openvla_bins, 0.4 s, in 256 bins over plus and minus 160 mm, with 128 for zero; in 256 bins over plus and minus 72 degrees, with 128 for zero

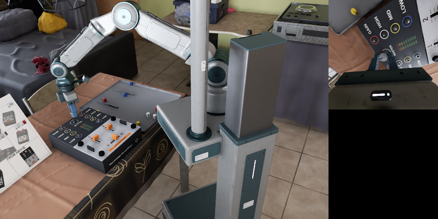R -403 14 1316, 6 82 57, 55 45 -71, 25. Base. Camera 842, -6 -83 -56

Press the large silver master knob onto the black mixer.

124 133 121 127 127 128 0 128 128 128
